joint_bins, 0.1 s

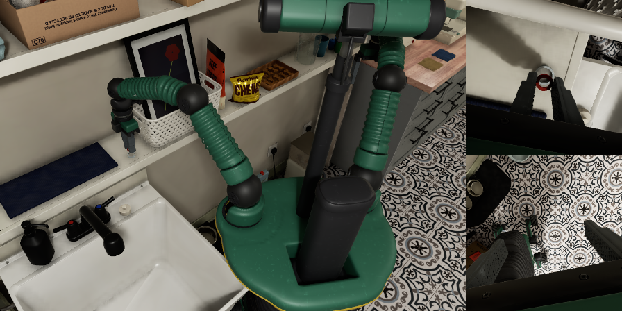R joints 27 27 9 55 -4 99 -20, 499 -373 237, 0 0 -100, 0 -100 0, 110. L joints 37 37 -13 74 8 70 -108, 426 562 42, 0 -1 -100, -84 -54 1, 23. Torso joints 667. Base. Camera -702 408 1034, 71 -16 -68, -17 -98 5

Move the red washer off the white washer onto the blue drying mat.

128 128 128 128 128 128 128 255 133 132 128 121 128 131 124 42 128 128 128 128
